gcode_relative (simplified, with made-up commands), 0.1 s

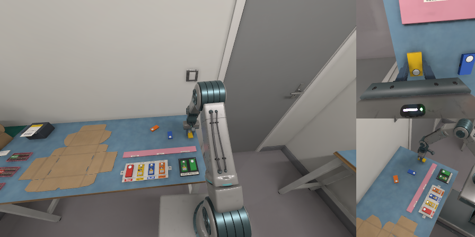R 589 23 30, 0 1 -100, -6 100 1, 36. Base. Camera 7 145 734, 73 -4 -68, -5 -100 0

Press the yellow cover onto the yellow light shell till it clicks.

G91 G1 X-14.1 Y18.6 Z4.4 A0.0 B0.0 C0.0 S28.0
